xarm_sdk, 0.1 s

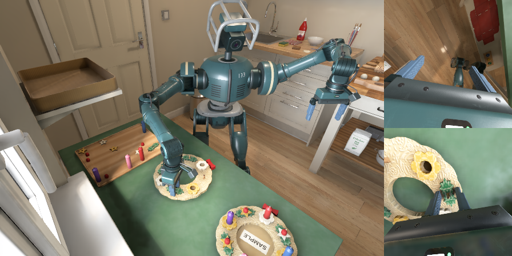R 598 -259 30, 0 0 -100, 95 -31 0, 35. L 408 349 237, 0 0 -100, 0 -100 0, 110. Base. Camera 1138 -190 705, -82 0 -58, 0 100 -1
right.set_servo_cartesian([598.3, -259.4, 30.0, -179.9, 0.1, 71.8])
right.set_gripper_position(268)
left.set_servo_cartesian([407.6, 349.1, 236.5, 180.0, 0.0, 0.1])
left.set_gripper_position(850)
base.move(0.0, 0.0, 0.0)

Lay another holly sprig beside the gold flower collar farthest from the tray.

right.set_servo_cartesian([598.5, -260.3, 38.0, -179.8, 0.1, 71.8])
right.set_gripper_position(292)
left.set_servo_cartesian([407.8, 349.0, 236.5, 180.0, 0.0, 0.1])
base.move(-0.2, 0.1, 0.0)
